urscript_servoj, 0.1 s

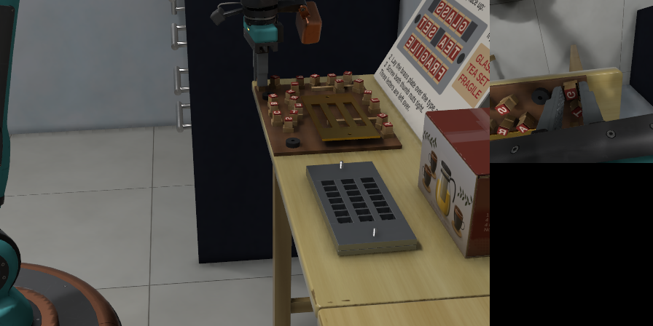R joints -45 10 106 0 63 29, 527 471 35, 0 0 -100, -27 96 0, 23. Camera 613 -1014 606, -7 88 -46, 100 7 -2
servoj([-0.7910, 0.1777, 1.8583, -0.0033, 1.1041, 0.5141])
rq_move(203)

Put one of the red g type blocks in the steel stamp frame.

servoj([-0.7909, 0.1788, 1.8574, -0.0032, 1.1057, 0.5140])
rq_move(255)
